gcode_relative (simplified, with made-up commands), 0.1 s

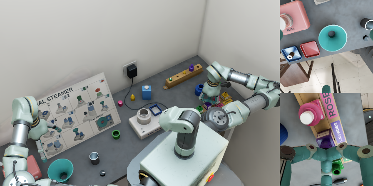R 219 -503 80, 0 0 -100, -42 91 -1, 0, tips 0 -6 130, 6 3 131, -5 3 131. L 514 290 283, 0 0 -100, 0 -100 0, 142, tips 0 82 147, 71 -41 147, -71 -41 147. Base. Camera -239 459 1378, 45 -45 -77, -72 -70 -2

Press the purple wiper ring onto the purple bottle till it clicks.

T1 G91 G1 X0.3 Y-0.4 Z4.9 A0.0 B0.0 C0.0 S9.7
T2 G91 G1 X0.4 Y-0.4 Z-0.1
